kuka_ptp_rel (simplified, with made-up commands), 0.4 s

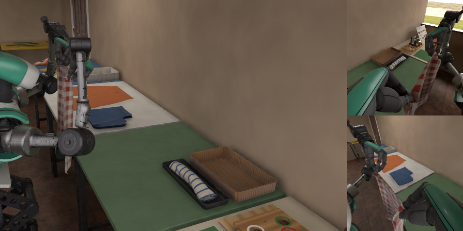R joints 104 47 -21 103 124 -103 53, 338 -144 448, -41 50 -76, 78 63 0, 0, tips 14 43 125, 20 54 127, 4 52 127, -12 47 122, -28 49 109. L joints 105 37 -22 104 116 -102 59, 342 88 450, -41 -50 -76, -78 63 0, 0, tips 14 -43 124, 17 -51 126, 2 -48 126, -13 -47 121, -28 -49 109. Torso joints 150. Base. Camera 68 -1526 768, 44 83 -33, 89 -46 3

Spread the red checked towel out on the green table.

; hold
